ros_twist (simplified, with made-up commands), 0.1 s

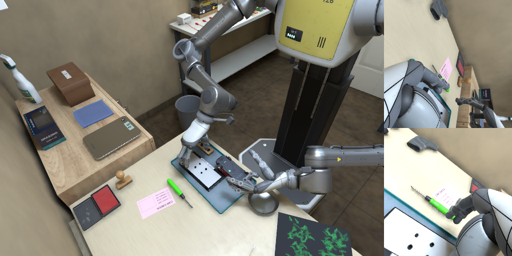R 598 -69 81, 2 0 -100, 100 1 2, 95, tips 9 -5 134, 26 106 135, 7 107 136, -11 43 71. L 540 98 129, 13 -98 17, -87 -3 50, 104, tips 9 10 133, 25 -110 136, 7 -112 135, -11 -43 71. Base. Camera 919 392 777, -40 -59 -70, -77 63 -8

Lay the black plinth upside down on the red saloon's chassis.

right_twist: {linear: {x: 0.003, y: 0.042, z: -0.070}, angular: {x: 0.00, y: 0.00, z: 0.00}}
right_gripper: {position: 0.096}
right_thumb: {thumb_x: 0.000, thumb_y: 0.000, thumb_z: 0.000}
right_index: {index_x: 0.000, index_y: 0.000, index_z: 0.000}
right_middle: {middle_x: 0.000, middle_y: 0.000, middle_z: 0.000}
right_ring: {ring_x: 0.000, ring_y: 0.000, ring_z: 0.000}
left_twist: {linear: {x: 0.000, y: 0.000, z: 0.000}, angular: {x: 0.00, y: 0.00, z: 0.00}}
left_gripper: {position: 0.101}
left_thumb: {thumb_x: 0.000, thumb_y: 0.000, thumb_z: 0.000}
left_index: {index_x: 0.000, index_y: 0.000, index_z: 0.000}
left_middle: {middle_x: 0.000, middle_y: 0.000, middle_z: 0.000}
left_ring: {ring_x: 0.000, ring_y: 0.000, ring_z: 0.000}
cmd_vel: {linear: {x: 0.000, y: 0.000}, angular: {z: 0.00}}
